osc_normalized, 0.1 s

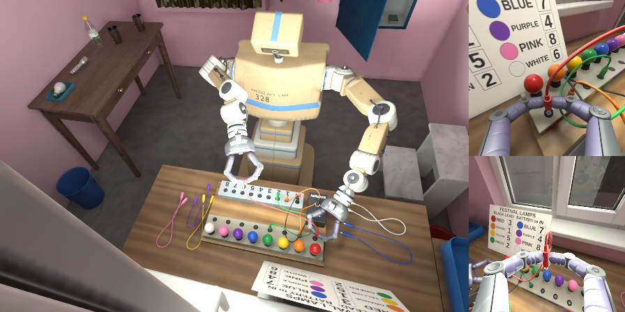R 703 -2 332, 86 32 -40, 33 -94 -4, 5, tips 0 -12 129, 0 10 130. L 726 235 90, 74 -45 -50, -53 -85 -1, 5, tips 0 12 129, 0 -9 130. Base. Camera 1113 140 1048, -56 -22 -80, -24 97 -10

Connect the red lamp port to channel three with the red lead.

[0.000, 0.000, 0.000, 0.000, 0.000, 0.000, 1.00, 0.000, 0.000, 0.000, 0.000, 0.000, 0.000, 0.003, -0.005, -0.016, 0.000, 0.000, 0.000, 1.00, 0.000, 0.000, 0.000, 0.000, 0.000, 0.000, 0.000, 0.000, 0.000]
